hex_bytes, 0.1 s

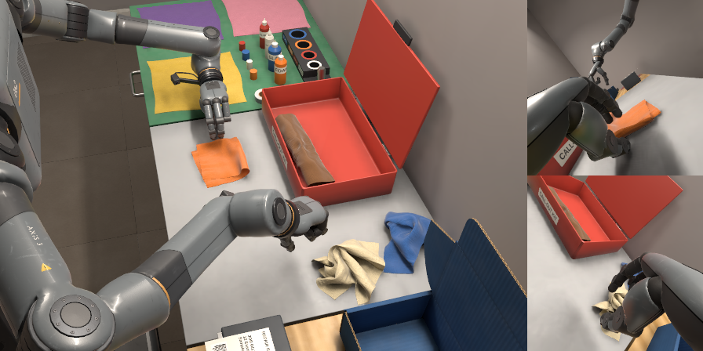R 75 851 660, 7 100 6, 72 -9 69, 20, tips 17 21 124, 26 72 125, 6 44 75, -13 40 67. L -116 938 1054, 15 77 -62, -19 64 74, 34, tips 17 -20 124, 26 -70 125, 6 -70 124, -13 -40 66. Base. Camera 971, 0 72 69, 100 -1 0

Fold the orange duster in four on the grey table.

800800800800800800CA78008008008008008008008008008008008008007E07B07B17CD79B960800800800800800800800800800800800800800800800
